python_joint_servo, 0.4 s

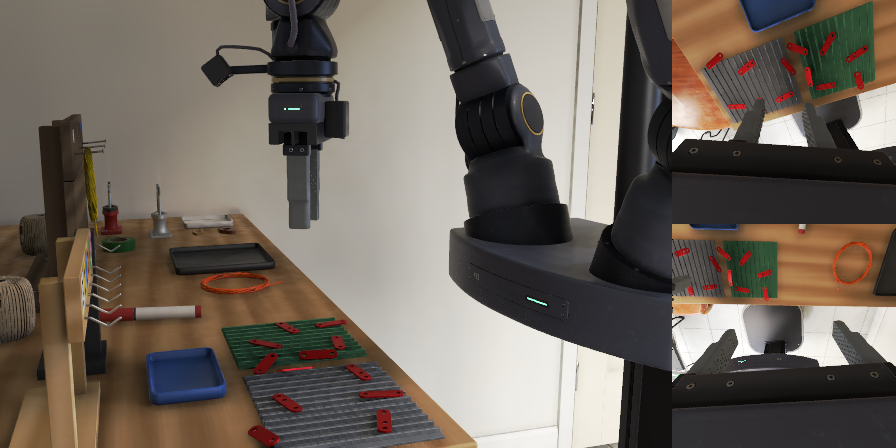R joints -26 18 0 85 -18 86 29, 429 -119 320, 0 0 -100, 0 -100 0, 110. L joints -14 37 11 86 -27 68 5, 494 82 180, 0 0 -100, -51 -86 0, 43. Torso joints 498. Camera 748 782 303, -38 -91 -18, -92 38 0
right.servo_j([-0.453, 0.315, 0.000, 1.491, -0.315, 1.498, 0.502])
right.gripper.move(0.110)
left.servo_j([-0.243, 0.641, 0.185, 1.507, -0.472, 1.188, 0.087])
left.gripper.move(0.043)
torso.move(0.498)

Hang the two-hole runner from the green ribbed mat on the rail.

right.servo_j([-0.453, 0.316, 0.000, 1.492, -0.314, 1.496, 0.502])
left.servo_j([-0.318, 0.872, 0.214, 1.436, -0.546, 1.082, 0.002])
left.gripper.move(0.026)
